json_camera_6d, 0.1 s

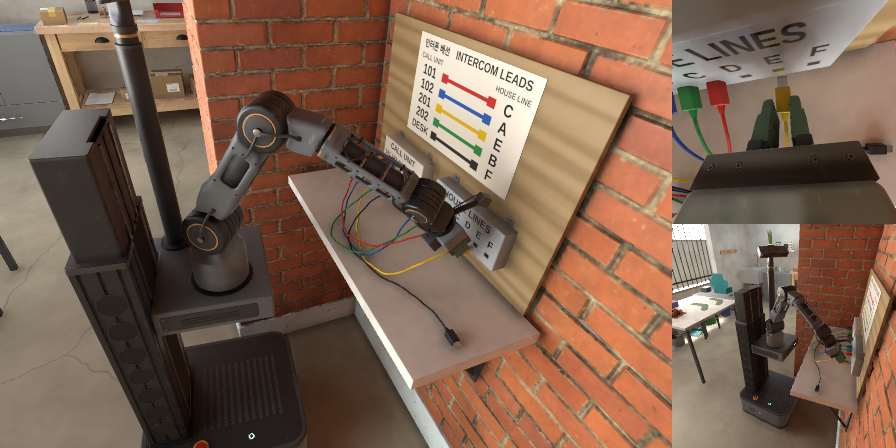R 276 51 910, 55 51 66, 37 56 -74, 17. Base. Camera 679, 5 -80 -59
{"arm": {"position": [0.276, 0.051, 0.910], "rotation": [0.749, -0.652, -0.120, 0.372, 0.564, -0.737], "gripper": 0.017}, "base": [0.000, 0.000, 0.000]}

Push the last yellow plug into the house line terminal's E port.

{"arm": {"position": [0.277, 0.050, 0.910], "rotation": [0.749, -0.651, -0.120, 0.372, 0.564, -0.737], "gripper": 0.000}, "base": [0.000, 0.000, 0.000]}
